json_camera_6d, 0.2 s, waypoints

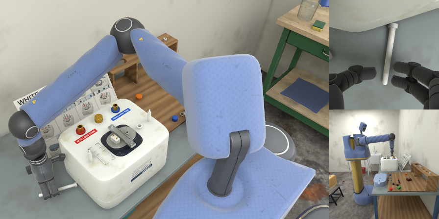R -438 294 1201, -4 70 71, 44 65 -62, 28, tips 0 -26 159, 15 25 160, -15 25 160. Base. Camera 1113, 7 -71 -70
{"arm": {"position": [-0.438, 0.294, 1.201], "rotation": [0.897, -0.288, 0.335, 0.440, 0.653, -0.616], "gripper": 0.028, "thumb": [0.000, -0.026, 0.159], "index": [0.015, 0.025, 0.160], "middle": [-0.015, 0.025, 0.160]}, "base": [0.000, 0.000, 0.000]}

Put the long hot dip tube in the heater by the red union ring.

{"arm": {"position": [-0.434, 0.299, 1.198], "rotation": [0.920, -0.253, 0.300, 0.391, 0.666, -0.636], "gripper": 0.028, "thumb": [0.000, -0.026, 0.159], "index": [0.015, 0.025, 0.161], "middle": [-0.015, 0.025, 0.161]}, "base": [0.000, 0.000, 0.000]}
